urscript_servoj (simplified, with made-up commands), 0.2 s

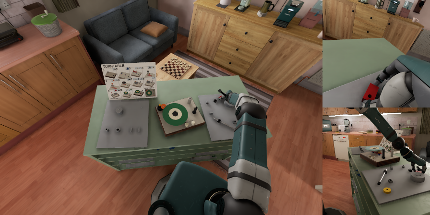R joints -8 85 52 0 35, 804 139 27, 13 37 -92, 95 -33 0, 20, tips 15 22 125, 15 71 126, 6 43 74. Torso joints 806. Base. Head 32 58. Camera -1 210 903, 45 28 -85, 53 -85 0
servoj([-0.1422, 1.4748, 0.9113, 0.0086, 0.6075])
rq_move(203)
set_thumb([0.015, 0.022, 0.125])
set_index([0.015, 0.071, 0.126])
set_middle([0.006, 0.043, 0.074])
set_torso([0.806])
set_base([0.000, 0.000, 0.0000])
set_head([0.5584, 1.0118])

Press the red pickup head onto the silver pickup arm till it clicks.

rq_move(245)
set_thumb([0.016, 0.032, 0.123])
set_index([0.017, 0.062, 0.124])
set_middle([0.006, 0.043, 0.071])
set_head([0.5613, 1.0122])
